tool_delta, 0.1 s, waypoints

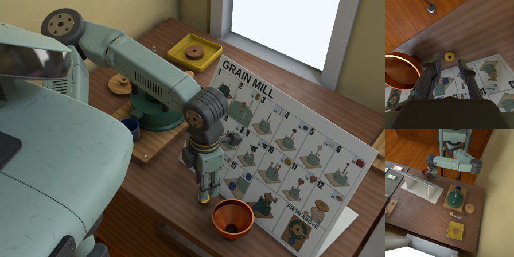R 20 935 700, 0 100 0, -41 0 91, 38. Base. Camera 1004, 0 73 68, 100 1 0

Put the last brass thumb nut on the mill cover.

R500500527 B500500500
